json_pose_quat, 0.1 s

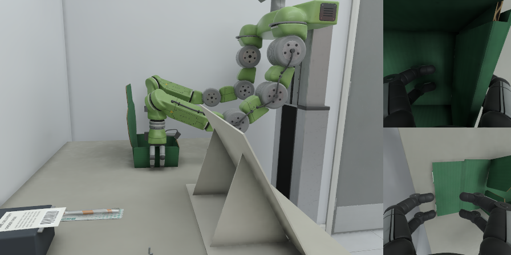R 555 -216 56, 0 27 -96, 2 96 27, 43, tips 18 -30 131, 18 29 131, -18 30 131, -18 -30 130. L 562 162 0, 2 2 -100, 3 100 3, 41, tips 18 29 130, 18 -28 130, -18 -28 130, -18 30 131. Base. Camera 605 1213 364, -16 -97 -20, -99 16 1
{"right": {"position": [0.555, -0.216, 0.056], "rotation": [0.001, -0.011, -0.990, -0.138], "gripper": 0.043, "thumb": [0.018, -0.030, 0.131], "index": [0.018, 0.029, 0.131], "middle": [-0.018, 0.030, 0.131], "ring": [-0.018, -0.030, 0.130]}, "left": {"position": [0.562, 0.162, 0.000], "rotation": [0.008, 0.013, 1.000, 0.013], "gripper": 0.041, "thumb": [0.018, 0.029, 0.130], "index": [0.018, -0.028, 0.130], "middle": [-0.018, -0.028, 0.130], "ring": [-0.018, 0.030, 0.131]}, "base": [0.000, 0.000, 0.000]}

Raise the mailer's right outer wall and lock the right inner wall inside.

{"right": {"position": [0.556, -0.221, 0.050], "rotation": [0.001, -0.012, -0.990, -0.141], "middle": [-0.018, 0.031, 0.131], "ring": [-0.018, -0.031, 0.131]}, "left": {"position": [0.556, 0.163, -0.018], "rotation": [0.000, 0.016, 1.000, 0.025], "gripper": 0.054, "index": [0.018, -0.041, 0.138], "middle": [-0.018, -0.039, 0.136], "ring": [-0.018, 0.029, 0.130]}}
